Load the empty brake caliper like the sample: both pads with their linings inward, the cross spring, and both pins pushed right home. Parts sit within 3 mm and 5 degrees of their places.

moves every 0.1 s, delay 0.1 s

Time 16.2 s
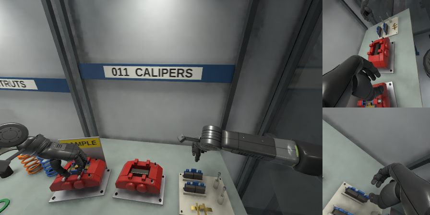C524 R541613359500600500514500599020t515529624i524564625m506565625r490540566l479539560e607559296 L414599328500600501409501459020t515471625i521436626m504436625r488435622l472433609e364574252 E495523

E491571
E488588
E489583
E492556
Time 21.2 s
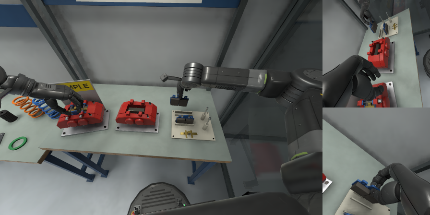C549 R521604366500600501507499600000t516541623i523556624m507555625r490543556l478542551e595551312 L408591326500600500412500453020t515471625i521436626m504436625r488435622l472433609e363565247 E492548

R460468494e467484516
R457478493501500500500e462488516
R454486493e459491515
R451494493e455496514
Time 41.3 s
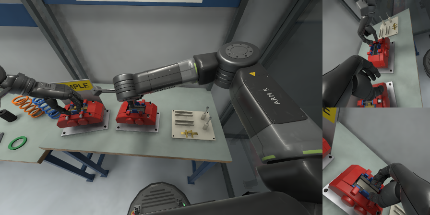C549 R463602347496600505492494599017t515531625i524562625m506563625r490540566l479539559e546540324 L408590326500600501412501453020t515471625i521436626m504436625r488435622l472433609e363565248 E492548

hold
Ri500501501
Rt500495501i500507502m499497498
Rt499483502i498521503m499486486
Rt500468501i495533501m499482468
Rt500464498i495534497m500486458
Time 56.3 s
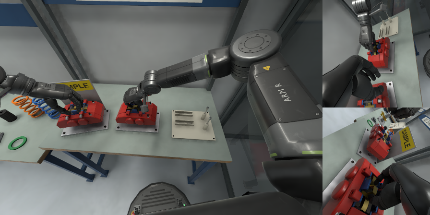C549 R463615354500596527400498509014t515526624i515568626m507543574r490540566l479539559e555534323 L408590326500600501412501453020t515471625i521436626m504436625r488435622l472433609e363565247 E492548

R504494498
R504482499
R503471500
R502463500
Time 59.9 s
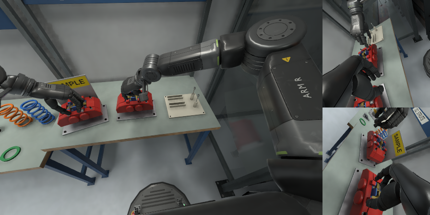C549 R463600354500596527400498509060t515503626i519594627m504561614r490540566l479539559e559527321 L408591326500600500412501453020t515471625i521436626m504436625r488435622l472433609e363565247 E492548

Rt500485497i505512497m502544512
Rm502522501
Rm501510499
hold
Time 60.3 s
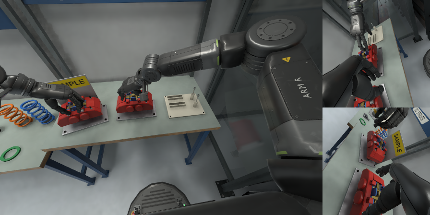C549 R464600354500596527400498509096t515488623i524605625m506605626r490540566l479539559e559527321 L408590326500600501412501453020t515471625i521436626m504436625r488435622l472433609e363565247 E492548

R503499500t500506502i500498501m500499500
R517500505499504501500t500512501i500492501m500493500
R536502511497508501500t500516501i500489501m500488500
R550503515496511502500i500488500m500488500e537501494
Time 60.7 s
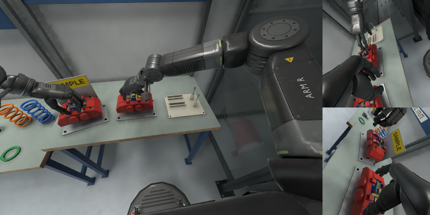C549 R470600356501597525401497514084t515499625i524597626m506599625r490540566l479539559e565528320 L408591326501600501412501453020t515471625i521436626m504436625r488435622l472433609e364565247 E492548

R553503515496512502500t500510500i500489500m500488500e538501492
R553502516496512502500t500511500i500489500m500488500e538502490
R551502516496511501500t500514500i500489500m500488500e535505490
R551503516495511501500t500512500i500489500m500488500e534507489
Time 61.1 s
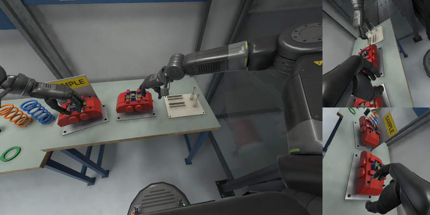C549 R488602362502598520404496528060t515511625i524585626m506586625r490540566l479539559e576528318 L408590326500600501412501453020t515471625i521436626m504436625r488435622l472433609e363565247 E492548

R550503515495511501500t500510500i500488500m500488500e533506487
R552504516496512501500t500509500i500488500m500488500
R552503516496512501500t500509500i500488500m500488500
R552503516496512502500t500501499i500498499m500498499
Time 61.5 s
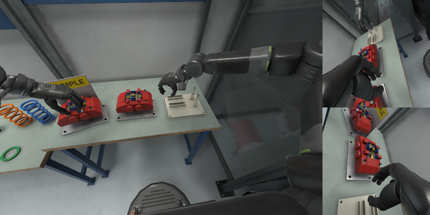C549 R511604369503599513411497545029t515525625i524569626m506569626r490540566l479539559e593532311 L408590326500600501412501453020t515471625i521436626m504436625r488435622l472433609e363565247 E492548

R551503516496511502500t500499500i500498500m500499500e525510486
R550504515496511501500t500503500i500497500m500497500e521508487
R548504515496511501500t500505500i500496500m500496500r500500499e518507488
R544506513496510501500t500501500i500498500m500499500r500499500
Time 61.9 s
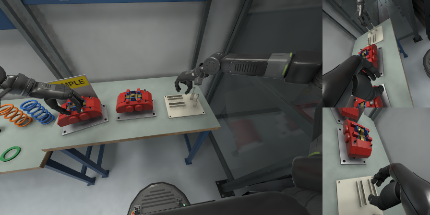C549 R531606376502600507419498559022t515528624i524565626m506566625r490540566l479539559e602536305 L408590326500600501412501453020t515471625i521436626m504436625r488435622l472433609e363565247 E492548

R541506513497509501500t500501500i500499500m500499500r500499500
R537508511497508501500t501505499i500497499m500497499r500500499l500501499
R534509511498508501500t500501500i500499500m500499500r500501500l500501500
R531510509498507501500t500505499i500497499m500498499r500501499
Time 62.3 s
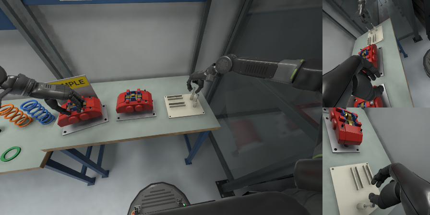C549 R545609380501600502426499567018t515530624i524563625m506564625r490540566l479539559e606540303 L408591326500600501412501453020t515471625i521436626m504436625r488435622l472433609e363565247 E492548

R529510508498507501500t500499500i500501500m500500501r500500501l500500501e505506496
R520507505i500501500e502501498
hold
R501499500
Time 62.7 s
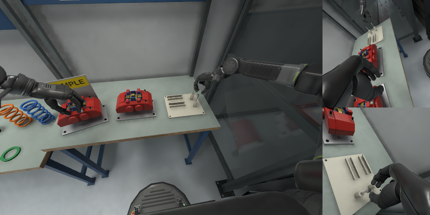C549 R555612383500600500431500573018t515530624i524563625m506564626r490540566l478539560e608542301 L408591326500600500412500453020t515471625i521436626m504436625r488435622l472433609e363565247 E492548

hold
hold
hold
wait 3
R498506498500501500500
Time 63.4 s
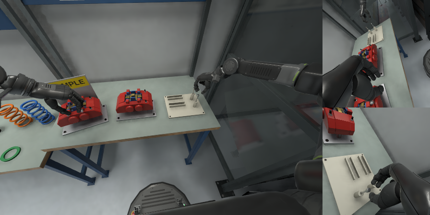C549 R555613383500600500431500573019t515530624i524563625m506564626r490540566l478539560e608542302 L408591326500600500412500453020t515471625i521436626m504436625r488435622l472433609e363565247 E492548

R498514498
R499518498
R500515498t500501500i500498500m500497499
R500510499500500500500t500502500i500499500m500498499r500500499
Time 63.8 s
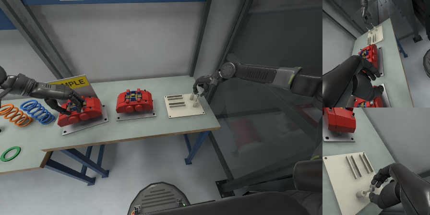C549 R554619383500600500432500573018t515530624i524563625m506563626r490540566l478539560e607545302 L408591326500600500412501453020t515471625i521436626m504436625r488435622l472433609e363565247 E492548

R500505499t500506499i499497500m500496499r500500497l501500498
Rt500499500i500501500m500501500r499500500l501500500
Rt500502500i500498500m500499500r499500500l500500499
Rt500499501m500499501r500500501l500500501
Rt500503500i500496500m500496500
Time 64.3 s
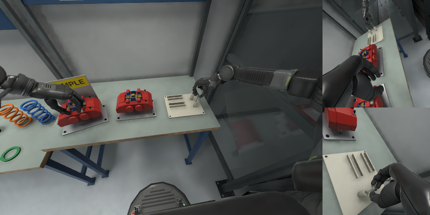C549 R554620383500600500432500573014t515533624i524561625m506561625r489540565l479539559e607545303 L408591326500600500412501453020t515471625i521436626m504436625r488435622l472433609e363565247 E492548

Rt500503500i500496500m500496500
Rt500504500i500496500m500495500
Ri500496500m500495500
Rt500499500i500495500m500500499
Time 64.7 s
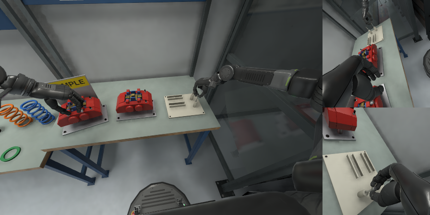C549 R554620383500600500432500573007t515535624i524557625m506557625r490540566l479539560e607545303 L408591326500600500412500453020t515471625i521436626m504436625r488435622l472433609e363565247 E492548

Ri500495500m500501500
Rt500505499i500499499m500497499
Rt501509498i499500499m500495499r500500498l500500498
Rt500507499i499501499m500496499r500500497
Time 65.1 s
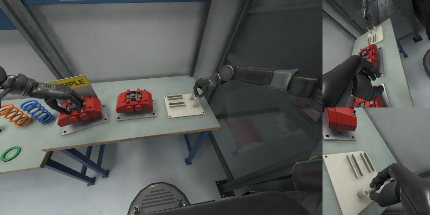C549 R554620383500600500432500573006t515534624i524554626m506557625r490540566l479539560e607545303 L408591326500600500412501453020t515471625i521436626m504436625r488435622l472433609e363565247 E492548

Ri499499500l501500497
Rt500506498i499497499r500500497
Rl501501498
Rm500496498r500501497l500500498
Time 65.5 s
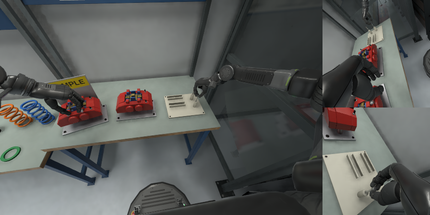C549 R554620383500600500432500573005t515536625i523556626m507556626r490540562l479539557e607545303 L408591326500600500412501453020t515471625i521436626m504436625r488435622l472433609e363565247 E492548

Ri500498499l500500498
hold
R500495499
R500488499r500501499l500501499
R500479499
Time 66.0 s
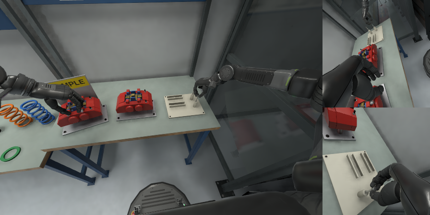C549 R554620383500600500432500573005t516536624i524555625m507556626r490541560l479540554e607545302 L408591326500600500412500453020t515471625i521436626m504436625r488435622l472433609e363565247 E492548

R500473499
R499470498
R497470496501499499500
R491474491505497497500e504485493
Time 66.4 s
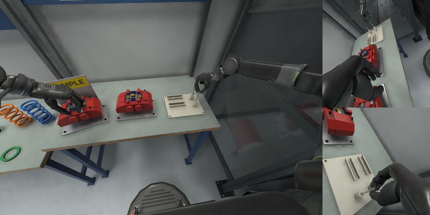C549 R553609382500600500432500573005t516536624i524555625m507556626r490542559l478541554e609541301 L408591326500600501412501453020t515471625i521436626m504436625r488435622l472433609e363565247 E492548

R481483484510495496500
R474491477514493494500e507490490
R470495474516491494500e506495492
R468496473516491494500e504498495
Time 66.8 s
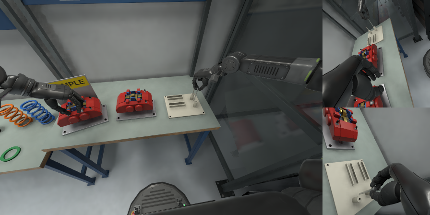C549 R547603378505599512427495569005t516536624i524555625m507556626r490542559l478541554e611536298 L408590326500600500412500453020t515471625i521436626m504436625r488435622l472433609e363565247 E492548

R467496473517491493500
R468496473517491493500m499495498
R469497474517491494500
R469497474517491494500
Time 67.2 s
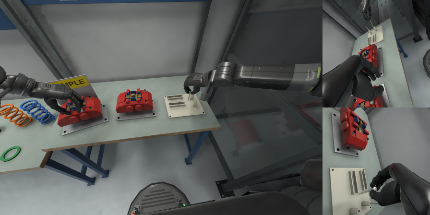C549 R534602368511593536419488557005t516536624i524555625m507556626r490542559l478541554e612537297 L408590326500600501412501453020t515471625i521436626m504436625r488435622l472433609e363565248 E492548

R469498475517491493500
R467499475517491493500
R466501476517491493500e481512520
R465503478517491493500e476512522
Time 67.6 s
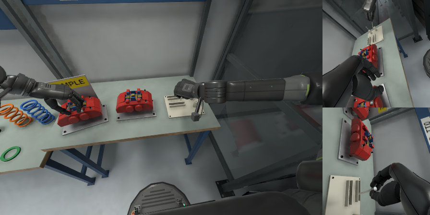C549 R521601359514580558411484543005t516536624i524555625m506555625r490542559l478541554e609542301 L408590326500600501412501453020t515471625i521436626m504436625r488435622l472433609e363565248 E492548

R464505479517491493500e471514525
R463508479517491494500e466518526
R462506481517491494500
R461510481517491493500
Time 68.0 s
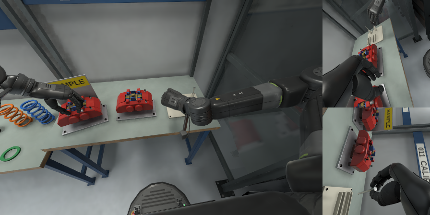C549 R505603350511561579405485526004t516536624i524555625m506555625r490542559l478541554e594550313 L408590326500600501412501453020t515471625i521436626m504436625r488435622l472433609e363565248 E492548

R460511482517491493500
R458513483517491494500e450523520
R458514484517491494500e449520517
R459514484517491493500e448521512
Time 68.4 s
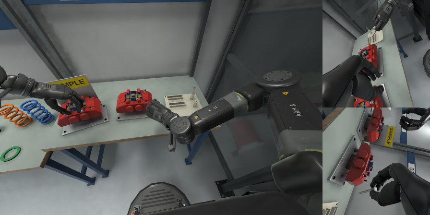C549 R490606344507542590401489512004t516536624i524555625m506555625r490542559l478541554e580557320 L408591326500600501412500453020t515471625i521436626m504436625r488435622l472433609e363565248 E492548

R459515484517491493500e450521508
R459514485517491493500e450520504
R459514485517491494500e457525499
R459514485516491494500e468536493
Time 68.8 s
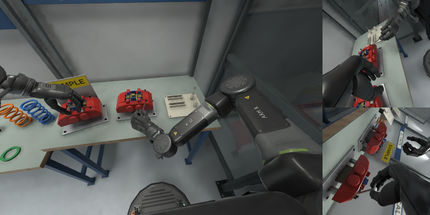C549 R472611339498519598400498498004t516536624i524555625m506555625r490542559l478541554e560565323 L408590326500600501412501453020t515471625i521436626m504436625r488435622l472433609e363565248 E492548

R459514485516491494500e477544488
R469511489513493495500t500507498r500500499l500500499e485537488
R485505494507496497500t500508497m500495497r499501498l500501499e493519493
R497500498i499497499l500501498
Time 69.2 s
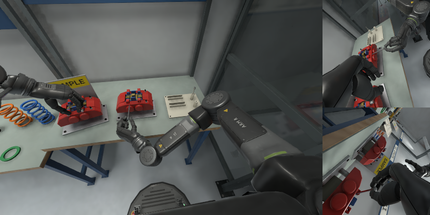C549 R456617333488499599401508488004t516536624i524555625m506555625r490542559l478541553e549580320 L408590326500600500412501453020t515471625i521436626m504436625r488435622l472433609e363565248 E492548

Rt499505499i500498500m500496498
Rl501500500
Rr500500501
Rt500506498
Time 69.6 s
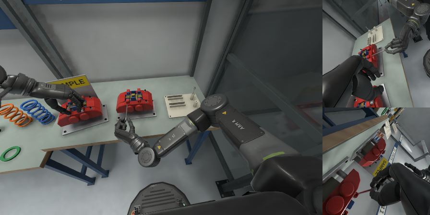C549 R454617333486497599401509487005t515536624i524555625m506556625r490543557l478542552e549581319 L408590326500600501412501453020t515471625i521436626m504436625r488435622l472433609e363565248 E492548

R501499500
R502499500
hold
hold
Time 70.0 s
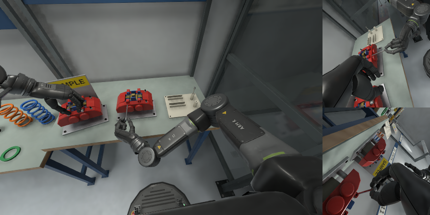C549 R455617333486497599401509487004t515536624i524555626m506556625r490542558l479541552e549581319 L408590326500600501412501453020t515471625i521436626m504436625r488435622l472433609e363565248 E492548

hold
R501501503502499500500
R502502506504498500500e506507497
R502502508e508509496
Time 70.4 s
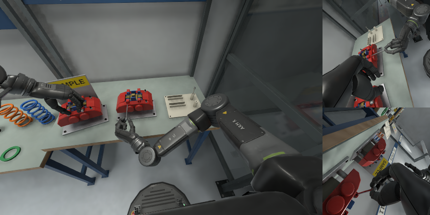C549 R455617335485495599401509486004t515536624i524555626m506556625r490542558l479541552e550582319 L408590326500600501412501453020t515471625i521436626m504436625r488435622l472433609e363565248 E492548

R501501506502500501500e507509496
R501499506501500501500e504507497
R500499504e505507497
R500499502
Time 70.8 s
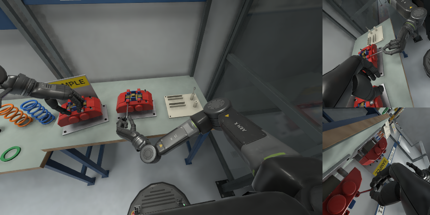C549 R455618337485493599401509485004t515536624i524555626m506556625r490542558l479541552e553585318 L408591326500600500412501453020t515471625i521436626m504436625r488435622l472433609e363565248 E492548

R501499500
hold
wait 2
R500499504
R500499509
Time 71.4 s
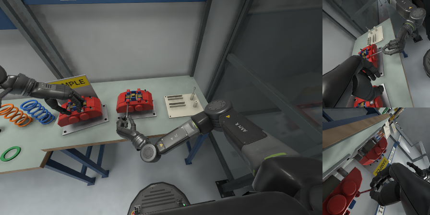C549 R454618337485493599401509485004t515536624i524555626m506556625r490542558l479541552e553586317 L408591326500600501412501453020t515471625i521436626m504436625r488435622l472433609e363565248 E492548

R499498514
R499498516500499500500
R499499519
R498499521
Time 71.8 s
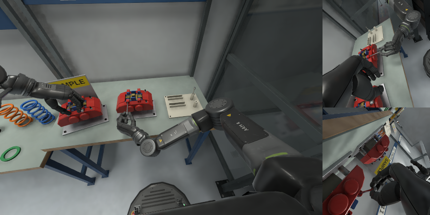C549 R454618344484493598402509485004t515536624i524555626m506556625r490542558l479541552e554584318 L408591326500600501412501453020t515471625i521436626m504436625r488435622l472433609e363565248 E492548

R498499522e497493503
R498499522e496491504
R498499519e497494503
R499499514
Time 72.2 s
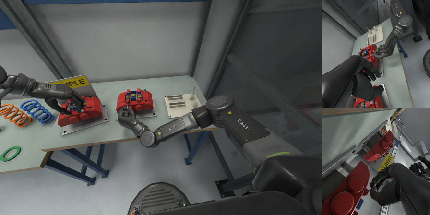C549 R452618353484493598402509485004t515536624i524555626m506556625r490542558l479541552e553582319 L408591326500600501412501453020t515471625i521436626m504436625r488435622l472433609e363565248 E492548

R499498511
R500498510
R500498507
hold
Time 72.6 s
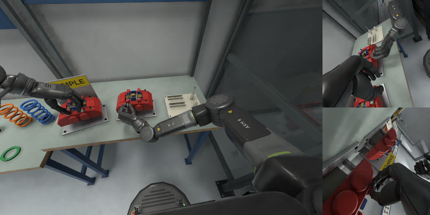C549 R452618357484493598402509485004t515536624i524555626m506556625r490542558l479541552e553581319 L408590326500600501412501453020t515471625i521436626m504436625r488435622l472433609e363565248 E492548

hold
hold
Rt500503499m500498499
R501499499t500499500i500499500m500499500
Ri500501500m500501500
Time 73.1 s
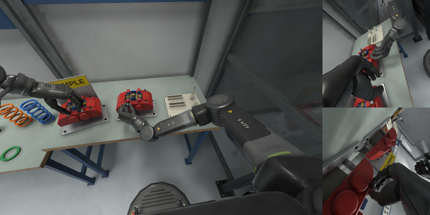C549 R452618358484493598402509484005t515536624i524555625m506556625r490542558l479541552e553581320 L408590326500600501412501453020t515471625i521436626m504436625r488435622l472433609e363565248 E492548

Rt500499500i500502500m500502500
Rt500498500i500503500m500503500
Rt500497500i500504500m500503500
Rt500496500i500508500m500505500r500499503l500499502
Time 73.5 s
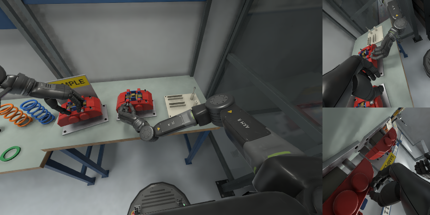C549 R452618358484493598402509485008t515534624i524557625m506558626r490542558l479541552e553581319 L408590326500600501412501453020t515471625i521436626m504436625r488435622l472433609e363565248 E492548

Rt500498500i500506500r500498504l500498503
Rr500499503l500499502
Rr500500502l500500502
Ri500499500r500500502l500500502
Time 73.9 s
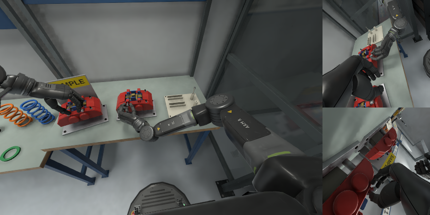C549 R452618358484493598402509485017t515531624i524563625m506563626r490541562l478540555e553581319 L408590326500600501412501453020t515471625i521436626m504436625r488435622l472433609e363565248 E492548

hold
R502499495r500500502l501500502
R503500489r500500502
R501500486r500500502l501500502
R495500488
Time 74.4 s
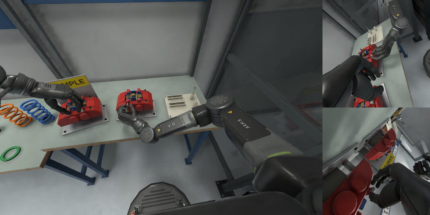C549 R452618354484493598402509484017t515531624i524562625m506563626r490541565l479540558e553582319 L408590326500600501412501453020t515471625i521436626m504436625r488435622l472433609e363565248 E492548

R491500493r500499501
R491500499l500499501e488500500
R494499503
R497498506
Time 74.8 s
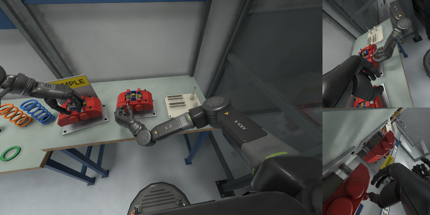C549 R449618353484493598402509485017t515531624i524562625m506563626r490540566l479539559e550583319 L408590326500600501412501453020t515471625i521436626m504436625r488435622l472433609e363565248 E492548

R499499506
R500499507
R500499505
hold
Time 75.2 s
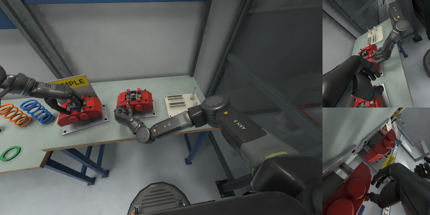C549 R448618356484493598402509484017t515530624i524562625m506563626r490540566l478539560e549582319 L408590326500600501412501453020t515471625i521436626m504436625r488435622l472433609e363565248 E492548

hold
hold
R505499490499501500500
R511499479498501501500t499500500i500501500m500501500
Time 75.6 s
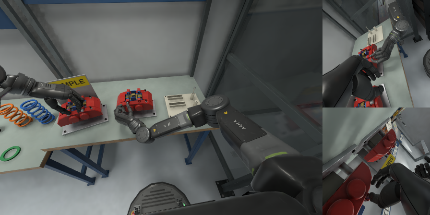C549 R448618355484494599402509485017t515531624i524562625m506563626r490540566l478539560e549582319 L408590326500600501412501453020t515471625i521436626m504436625r488435622l472433609e363565248 E492548

R520497477495502502500t500499500e514501499
R529493484492504503500e522497500
R539489494488507505500e532493501
R547488502484509507500e540491500
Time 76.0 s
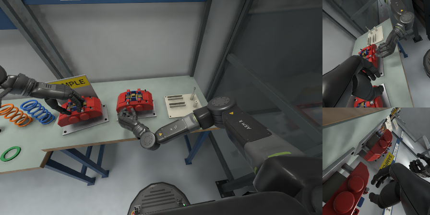C549 R457618349488502599401505488019t515530624i524563625m506564626r490540566l478539560e555583319 L408591326500600501412501453020t515471625i521436626m504436625r488435622l472433609e363565248 E492548

R551485507483509507500e545486498
R553485508482509507500e547483495
R553485508482510507500e548482492
R553485509482510507500e547479489
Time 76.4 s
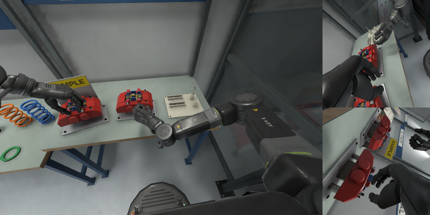C549 R480613352501529596400492503019t515530624i524563625m506564626r490540566l478539560e578575317 L408591326500600501412501453020t515471625i521436626m504436625r488435622l472433609e363565248 E492548

R553485510481510507500e547476486
R552486511481510508500e546475483
R551488513482510508500e543475480
R549490517481510507500
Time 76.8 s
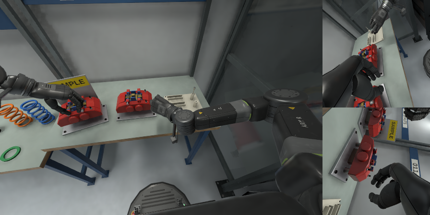C549 R501608356509553584403485520019t515530624i524563625m506564626r490540566l478539560e597565310 L408590326500600500412501453020t515471625i521436626m504436625r488435622l472433609e363565247 E492548

R546491521481510507500
R544494524481510507500
R542497528480510508500
R540499531480510508500
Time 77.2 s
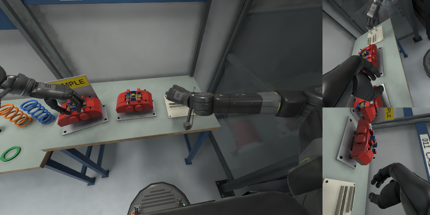C549 R517607364513572568408483535019t515530624i524563625m506564626r490540566l478539560e606558304 L408590326500600501412501453020t515471625i521436626m504436625r488435622l472433609e363565248 E492548

R537501535480511508500
R535503537480511508500e498478502
R534505539480511508500e494479506
R535504540480511508500e489485510
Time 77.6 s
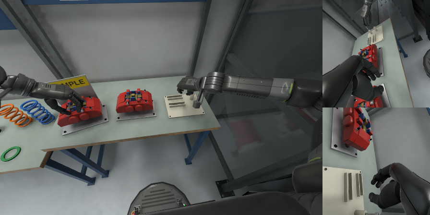C549 R534609379511591540418486555019t515530624i524563625m506564626r490540566l478539560e609548302 L408590326500600501412501453020t515471625i521436626m504436625r488435622l472433609e363565247 E492548

R534505540479511508500
R534503540480510508500
R532506538481509508500
R530505536482509507500
